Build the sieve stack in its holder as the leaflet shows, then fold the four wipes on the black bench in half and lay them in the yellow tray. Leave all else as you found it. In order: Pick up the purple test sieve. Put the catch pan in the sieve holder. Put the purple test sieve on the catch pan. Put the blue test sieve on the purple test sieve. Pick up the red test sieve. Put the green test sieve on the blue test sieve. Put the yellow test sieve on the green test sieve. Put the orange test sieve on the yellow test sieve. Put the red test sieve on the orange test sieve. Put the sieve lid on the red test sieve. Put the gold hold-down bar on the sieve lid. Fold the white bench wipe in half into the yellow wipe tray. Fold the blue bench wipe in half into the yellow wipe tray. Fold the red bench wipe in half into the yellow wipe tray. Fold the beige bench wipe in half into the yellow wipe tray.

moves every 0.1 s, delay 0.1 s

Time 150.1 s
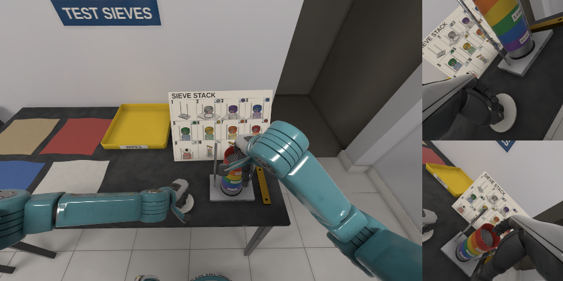C548 R526603319500600499493501600095t516492624i521601625m504602626e581599271 L479658318500600500476500403019t515471625i521437626m504438626e407583276 E500548

Lt500495498i500506498m500502499
Lt501486496i500511497m500503498
Lt501481495i499513497m500503498
Lm500504498
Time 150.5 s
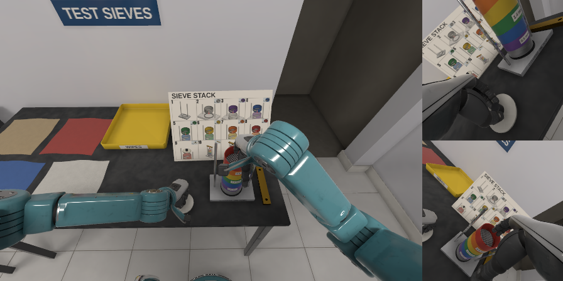C548 R526603319500600499493501600095t516492624i521601625m504602626e581599271 L479658318500600500476500403016t515471625i521439626m504440625e407583276 E500548

Li499512496
Lt502482495
Lm501505498
L500500500t503481494i499512495
hold
Li499513495
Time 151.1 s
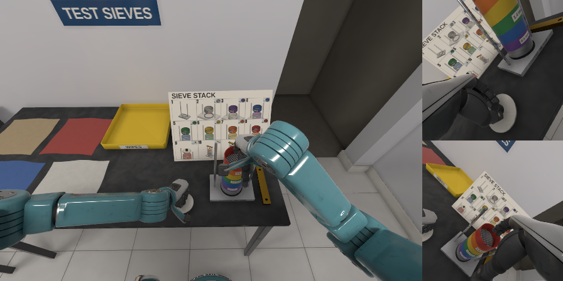C548 R526603319500600499493501600095t516492624i521601625m504602626e581599271 L479658318500600500476500403016t515470625i521439626m504439625e407583276 E500548

hold
hold
R506503492500495500500t500507500i500494500m500495500 Lt503480493i499514495
R513507484500490500500t500512500i500488500m500490500 Lm500506497
R518508484500488500500t499513500i500489500m500489500 Lt503479493i499515495
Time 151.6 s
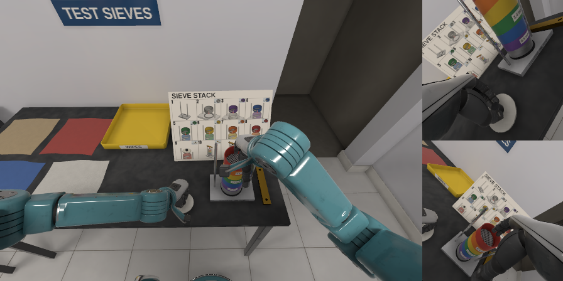C548 R527603318500600499490501600092t516494624i521600626m504601626e582599270 L479658318500600500476500403015t515470625i521439626m504439625e407583275 E500548

R519507488500489500500t499512500i500489500m500489500 L500498500
R522507492500489500500t500513500i500488500m500488500 L500492500
R525507495500489500500t500512500i500489500m500488500e538491480 L500484500t502478493e496492504
R529507497500489500500t500504500i500496500m500489500 L500480500i498516494e495490505
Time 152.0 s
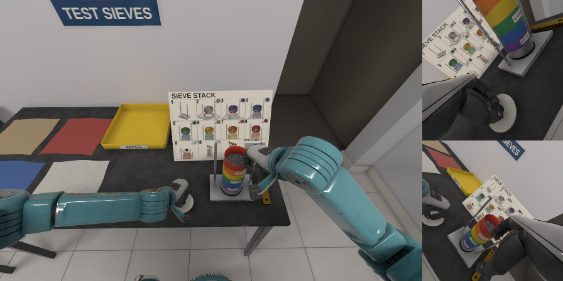C548 R535606312500600500473500596060t515510624i521584626m504587626e596599262 L479656318500600500476500403015t516469624i522439626m504440625e407582276 E500548

R530508498500489500500t500503500i500496500m500494500 L500480500e495490504
R529509500500488500500t500499500i500498500m500499500 L500480500e495492504
R527511501500486500500t501509499i500492499m500498499 L500479500e496492504
R526513504499485500500t500499500i500499500m500499500 L502479498500499500500e497493504
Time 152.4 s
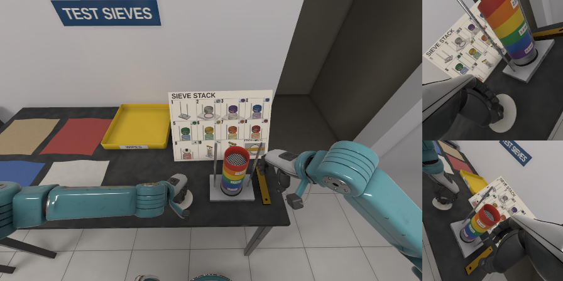C548 R548610312500600500457500590046t515516624i521577626m504577626e612593252 L479648318500600500476500403015t515469625i521439626m504439625e404578278 E500548

R527515507499484501500t500508499i500495499m500496499 L504478497e499493504
R527517511500483501500t499498500i500502500m499500500 L506478494500499500500e501494505
R525518514501483500500t500499500i500502500m500501500 L507478493500499500500
R523519516500483500500 L509477492500499500500
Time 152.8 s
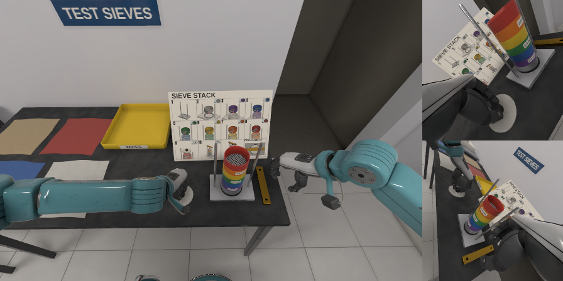C548 R559616315500600499436500577038t515521624i521573625m504574625e623584246 L481638316500600500478500403015t515469625i521439626m504439625e404575279 E500548

R519520516500483500500 L510476492500499500500
R514520516500483500500 L512476492500499500500
R509521515500482500500 L512476493499498500500
R503519516501483500500 L513475494
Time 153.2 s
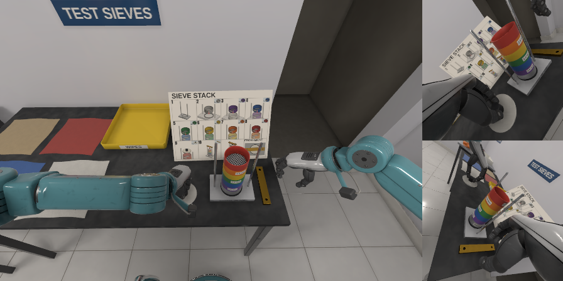C548 R567625321500600499419500559042t515518624i521576625m504576625e624581248 L485628313500600501479501402015t515469625i521439626m504439625e406574282 E500548

R500518516501483500500 L514475495500498500500e517494514
R498517516500484499500 L516474495500497500500
R497516517500484499500 L518473496500497500500
R495515516500485500500 L520474496500497500500
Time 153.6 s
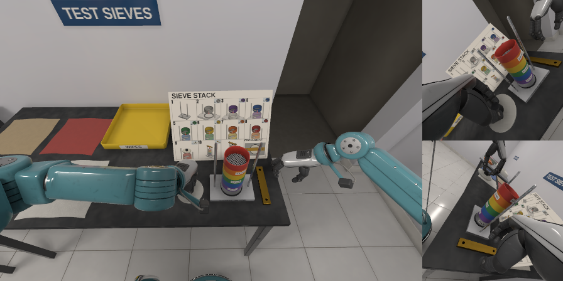C548 R568633328500600500407500537043t515518624i521576625m504576625e618584257 L491617310501600500483500401015t515469625i521439626m504439625e413572288 E500548

R495515514500486500500 L521477497500497501500
R494515512501487500500 L522480498500497501500
R494514510501487500500 L523483499500497500500
R493515506500489499500 L526487501500497500500e532495510
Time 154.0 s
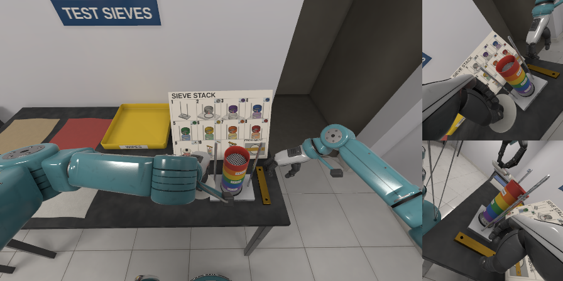C548 R565639335499600500401500516043t515518624i521576625m504576625e610586267 L500607309500600500487500401015t515469625i521439626m504439625e425571293 E500548

R491516504500491499500 L528489502500496500500e533488512
R486517503500492500500 L530490503500496500500e533479514
R484516502500494500500 L530492503500497500500e532475513
R489510501 L527494505500497500500e528476510
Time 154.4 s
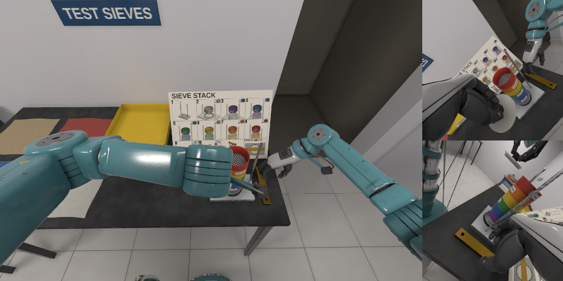C548 R561646337500600500400500501043t515518624i521576625m504576625e603587273 L512602310500600500493500400015t515469625i521439626m504439625e439566299 E500548

R496503500501499500500 L523495506500497499500e523479507
R500500500 L518497509500497499500e517481505
R500500500500500500500 L514499514500497500500e512482504
L510500520500497500500e509488502
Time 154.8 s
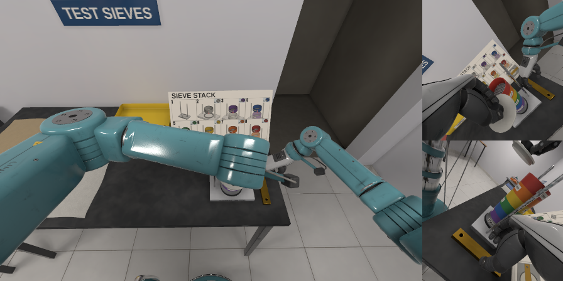C548 R558649337500600500400500497043t515518624i521576625m504576625e600588274 L522600313500600500497500400015t515469625i521439626m504439625e449557302 E500548

L507500524500497500500e506494501
L504500524500497499500e503498500
L502499522e500498500
L500500520e499497501
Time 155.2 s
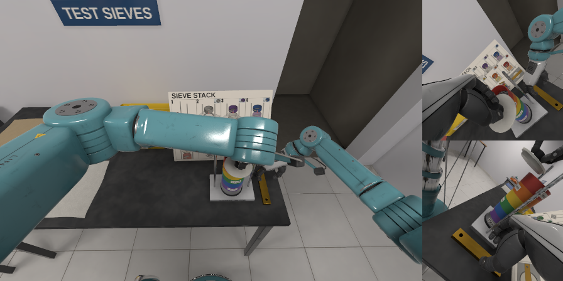C548 R558649337500600500400500498043t515518624i521576625m504576625e600588274 L525600322500600500502500400015t515469625i521439626m504439625e452553303 E500548

L500501520501500500500
L500501520
L500500519
L499500512
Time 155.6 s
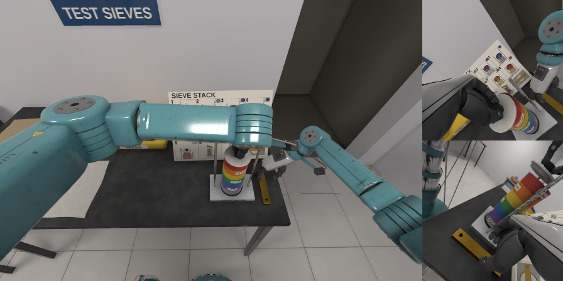C548 R558649337500600500400500498043t515518624i521576625m504576625e600588274 L525600331500600500503500400015t515469625i521439626m504439625e452552303 E500548

hold
hold
hold
L500501499
L500503499501500498500
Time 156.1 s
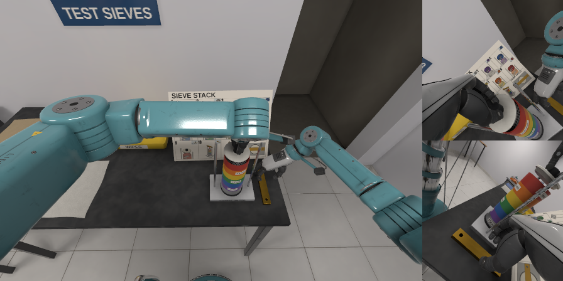C548 R558649337500600500400500498043t515518624i521576625m504576625e600588274 L525600334500600500503500400015t515469625i521439626m504439625e452552303 E500548

L501504499502500497500
R500500500 L500505499502500497500
L500505499502500498500
L500505500
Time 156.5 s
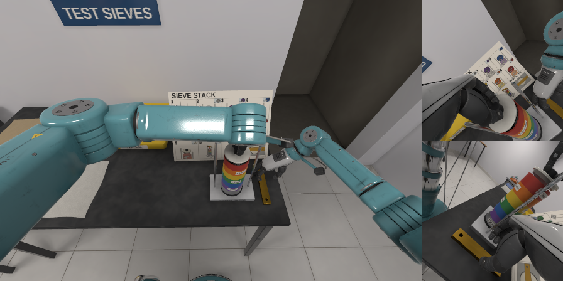C548 R558649337500600500400500498043t515518624i521576625m504576625e600588274 L526601334503600502503502400015t515469625i521439626m504439625e451554303 E500548

L500504500
L500504500
L500505500
L500505500
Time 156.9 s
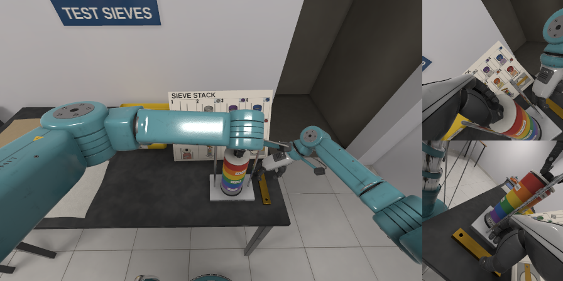C548 R558649337500600500400500498043t515518624i521576625m504576625e600588274 L525604334504600504503503400015t515469625i521439626m504439625e450555303 E500548

L500503500
L500502500
hold
L500500500
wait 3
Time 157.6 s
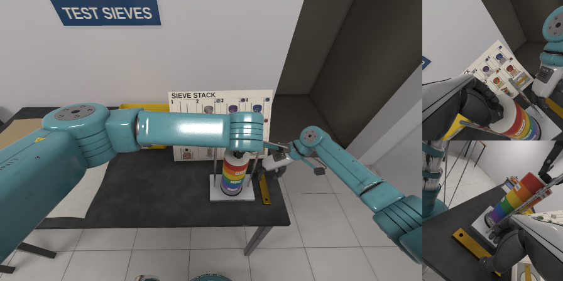C548 R558649337500600500400500498043t515518624i521576625m504576625e600588274 L526605334504600503503503400016t515470625i521438626m504439625e450555302 E500548

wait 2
Lt502482494i499514495m501505498
Lt501493498i500505498m500502499
Lt500501500i500499500m500499500
Lt500501500i500499500m500499500
Lt500502500i500499500m500498500
Lt500502500i500498500m500498500
Lt500505500i500494500m500495500
Lt500509500i500489499m500490500
Lt500512500i500486499m500486500
hold
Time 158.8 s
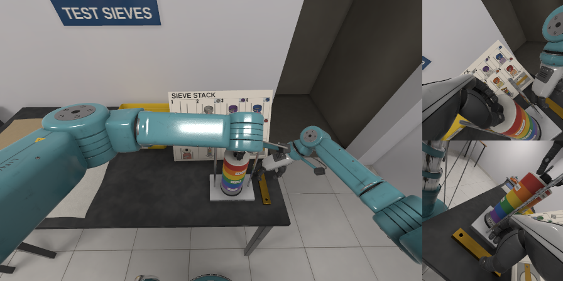C548 R558649337500600500400500498043t515518624i521576625m504576625e600588274 L525605334504600504503503400029t515476625i521431626m504432625e450555302 E500548

Lt500505500i500495500
hold
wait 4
L500499500
L500489500498500502500
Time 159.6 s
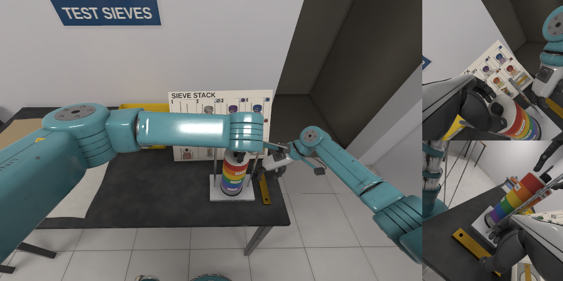C548 R558649337500600500400500498043t515518624i521576625m504576625e600588274 L526605334504600504503503400048t515485625i521421625m504422625e450555302 E500548

L500479500497500503500
L501482498498500503500
L500490494498501502500
R499502500 L499496484499502501500
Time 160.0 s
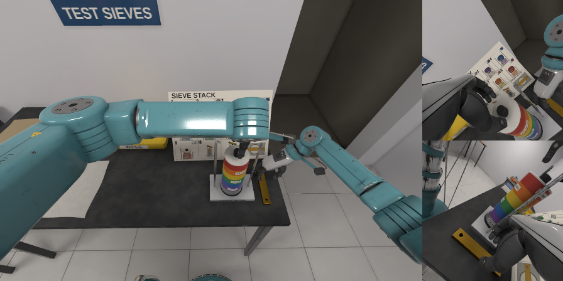C548 R558649337500600500400500498043t515518624i521576625m504576625e600588274 L525599333501600501503501400048t515485625i521421625m504422625e452552303 E500548

R499504500 L498498473500503501500
R498505499 L496499467500503500500
R498506499 L494500466500503500500e495501500
R498507500 L489503470499506500500
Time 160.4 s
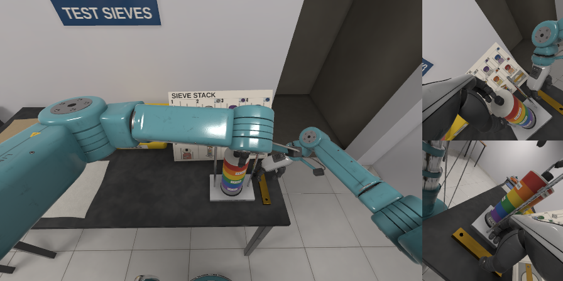C548 R558650337500600500400500498043t515518624i521576625m504576625e599588274 L525597323500600500499500400048t515485625i521421625m504422625e451553303 E500548

R498509500 L483505474499509501500
R498510500 L475508478499511501500
R499510500500501500500 L469511481500511500500
R500510500 L467512485500512500500
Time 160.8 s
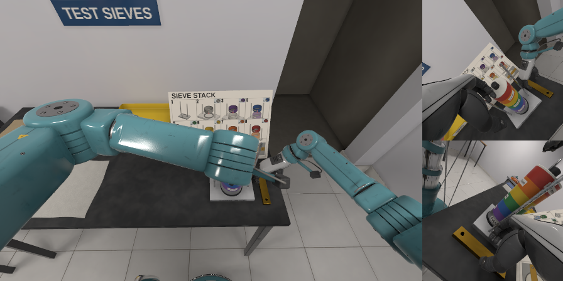C548 R557654337500600500400500498043t515518624i521576625m504576625e597589275 L517599311500600500487500401048t515485625i521421625m504422625e442554303 E500548

R500509500 L469512489499512500500e458500493
R500508500 L470514492499512500500
R500507500 L471514494499512500500
R500506500 L472515495500512500500
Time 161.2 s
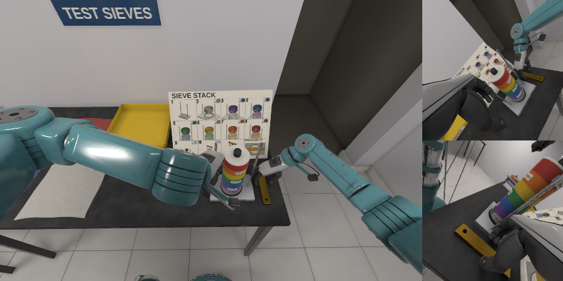C548 R557658337500600500400500499043t515518624i521576625m504576625e596590275 L504605306500600500469500405048t515485625i521421625m504422625e424555299 E500548

R500505500 L473515495500511500500
R500503500 L475515496500510501500
L476515497500510501500
L477515497499510500500e469495481
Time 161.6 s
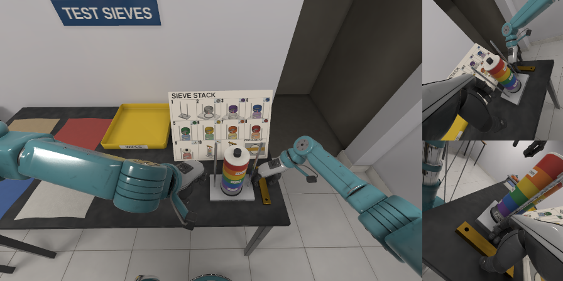C548 R557660337500600500400500499043t515518624i521576625m504576625e595590275 L492611304500600500454500411048t515485625i521421625m504422625e408556292 E500548

L477514498499509499500e471494480
L478514499500508500500
L480514499500508500500
L487509500500505500500
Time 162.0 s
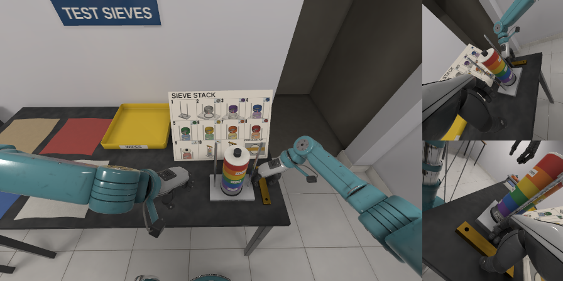C548 R557660337500600500400500499043t515518624i521576625m504576625e595590275 L482617303500600500442500419048t515485625i521421625m504422625e396554283 E500548

L495504500500502500500
hold
hold
hold
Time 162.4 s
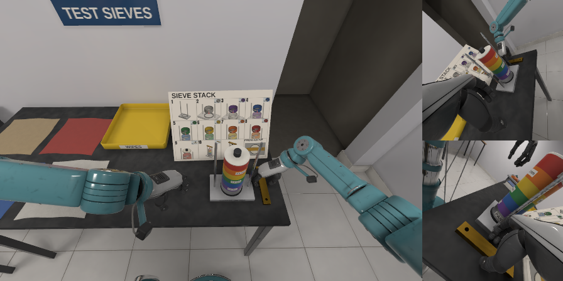C548 R557660337500600500400500499043t515518624i521576625m504576625e595590275 L479620303500600500438500422048t515485625i521421625m504422625e392554280 E500548

R500501500
R500502500
R500503500
R500503500
R500502500
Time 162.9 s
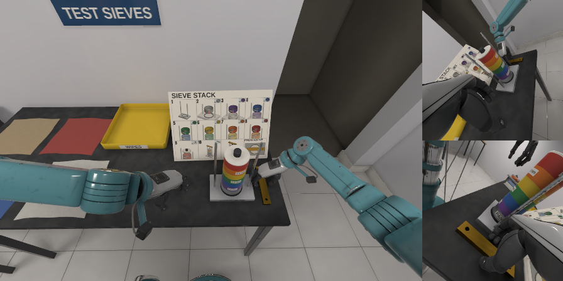C548 R557660337500600500400500499043t515518624i521576625m504576625e594590275 L479620303500600500438500422048t515485625i521421625m504422625e392554280 E500548

R500503500
hold
R500500500
hold
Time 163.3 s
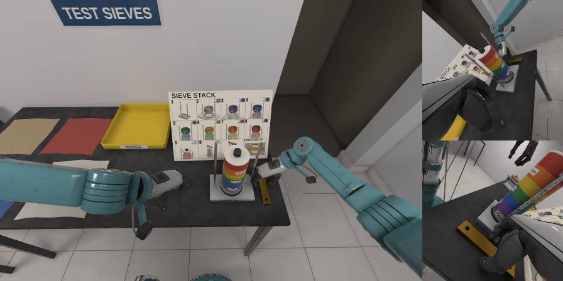C548 R557661337499600500400499498042t515518624i521576625m505576625e594591276 L479620303500600500438500422048t515485625i521421625m504422625e392554280 E500548

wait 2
Rm499500500
hold
Rt500505500i500496500m500495500
R500500500
R500500500501499499500i500496500m500495500
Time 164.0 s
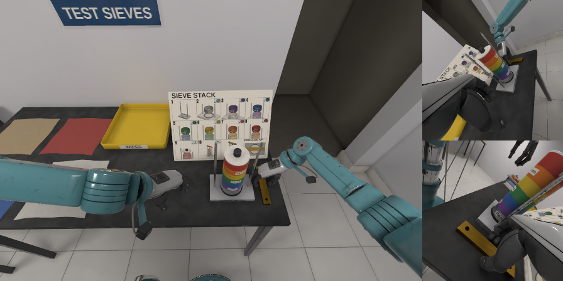C548 R557661337500600500400500499038t515520624i521574625m504574625e594590276 L479620303500600500438500422048t515485625i521421625m504422625e392554280 E500548

Rt500503500i500496500m500495500
R500500500500500500500t500503500i500496500m500495500
Rt500503500i500496500m500495500
Rt500503500i500496500m500495500
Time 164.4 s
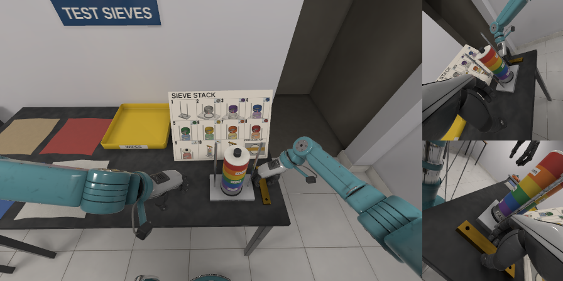C548 R557661337500600500400500498029t516524624i521569625m504568625e594591275 L479620303500600500438500422048t515485625i521421625m504422625e392554280 E500548

Rt500504500i500496500m500501500
R501500500i500498500m500501500
Rt500509498i500494498m500495498
Rt501520494i499486496m500490497
Rt503530488i499479492m501486495
hold
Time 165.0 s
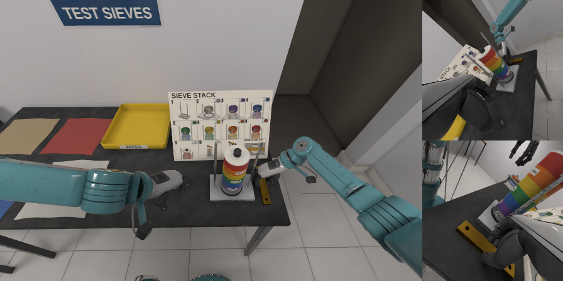C548 R557661337500600500400500498022t515528624i521566625m504566625e594591275 L479620303500600500438500422048t515485625i521421625m504422625e392554280 E500548

R501495500t503530488i499479492m501487495
R501485500
R501475500
R502469500500501500500
R504469500500503500500
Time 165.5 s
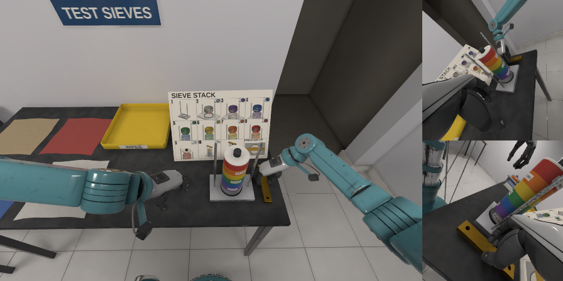C548 R557655337500600500400500498022t516528624i520565625m504565625e597590274 L479620303500600500438500422048t515485625i521421625m504422625e392554280 E500548

R505470501500505500500
R506471500500505500500
R508469501500505501500
R508468501500506501500
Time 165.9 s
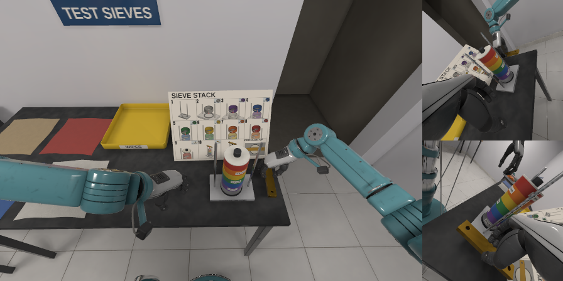C548 R560643337501600500400501504022t516528624i520565625m504565625e604587272 L479620303500600500438500422048t515485625i521421625m504422625e392554280 E500548

R508467501500506500500
R507470499499508500500t502514494i500489496m500495499
R505468500499510500500t499487506i501509504m499506505
R502479499500508500500t499490506i501505504m499503505
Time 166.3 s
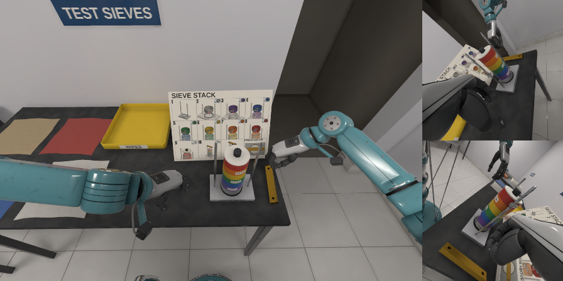C548 R563629337500600500401500514000t516546619i520555622m505553621e610584270 L479620303500600500438500422048t515485625i521421625m504422625e392554280 E500548

R500492500t499493505i501503503m499501503
R500500500t500501502i501497501m500496501
Rm500497500
R501503500t500493500i500504500m500508500
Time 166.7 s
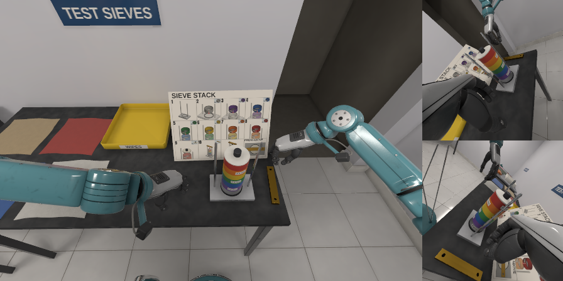C548 R564623337500600501402500521005t515537625i521559626m504555626e612582269 L479620303500600500438500422048t515485625i521421625m504422625e392554280 E500548

R502507499500499500500t500486499i500511499m500512499
R502511500500498500500t500481500i500516500m500516500
R502514500500498501500m500513500
R503516500500497501500i500507500
